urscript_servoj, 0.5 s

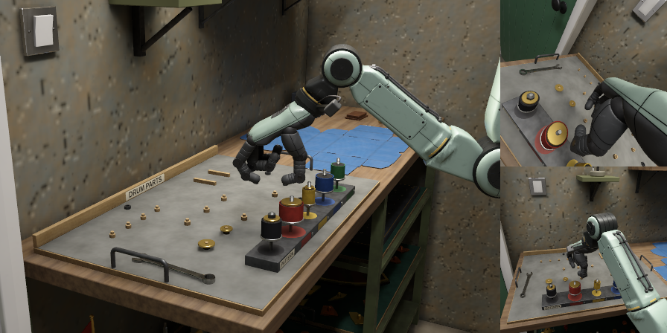R joints -29 -1 128 -1 -91 0, 466 233 113, 0 -1 -100, 88 47 -1, 23, tips 23 27 129, 22 86 131, 8 52 89, -13 49 79. Torso joints 711. Base. Camera -164 1154 514, 57 -76 -31, -80 -60 1
servoj([-0.5075, -0.0095, 2.2290, -0.0146, -1.5807, 0.0078])
rq_move(204)
set_thumb([0.023, 0.027, 0.129])
set_index([0.022, 0.086, 0.131])
set_middle([0.008, 0.052, 0.089])
set_ring([-0.013, 0.049, 0.079])
set_torso([0.711])
set_base([0.000, 0.000, 0.0000])

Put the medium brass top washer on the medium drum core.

servoj([-0.6791, 0.1614, 1.9154, -0.1350, -1.4460, 0.2016])
rq_move(203)
set_thumb([0.023, 0.026, 0.129])
set_index([0.022, 0.086, 0.130])
set_base([0.000, 0.000, 0.0003])
